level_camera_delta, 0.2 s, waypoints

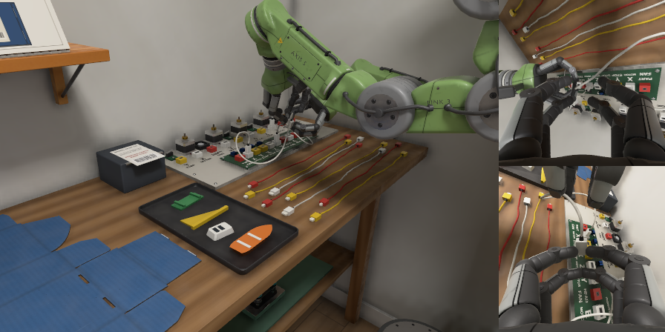R 120 326 996, -79 50 -35, -59 -47 66, 9, tips 18 -12 131, 18 13 131, -18 5 132, -18 -5 131. L 104 260 936, 26 85 46, -80 45 -38, 38, tips 19 31 146, 18 -23 146, -18 -21 147, -18 18 147. Base. Camera 416, 1 41 91, 100 -1 0

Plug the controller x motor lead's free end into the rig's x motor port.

R494506496495500508491t500508495i500487493m500486491r500514492 L501503502500500500501t500500500i500500500m500500500r500500500 B500500500
